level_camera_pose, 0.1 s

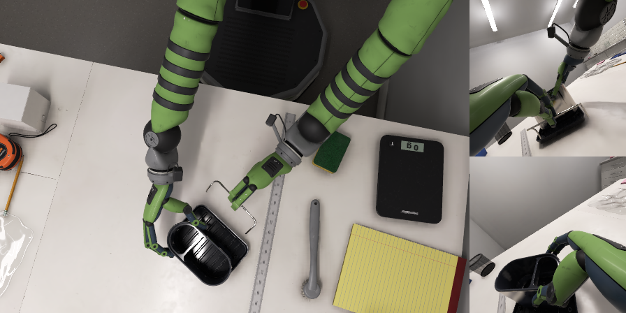R -102 922 -8, 53 60 -60, -78 7 -62, 80, tips 16 -4 144, 24 91 144, 6 92 144. L 18 936 79, -46 75 -47, 52 66 54, 0, tips 15 -34 146, 23 -48 144, 6 -49 144. Camera 1029, 1 98 19, 100 -1 0
R475730248553560440422507438080t500500500i500500500m500500500 L504734270454575453552566554000t500500500i500500500m500500500

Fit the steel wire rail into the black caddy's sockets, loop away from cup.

R475731248553560441422507437065t502523500i498473496m500487498 L501735260462580454553560560000t502484498i498510496m499505498
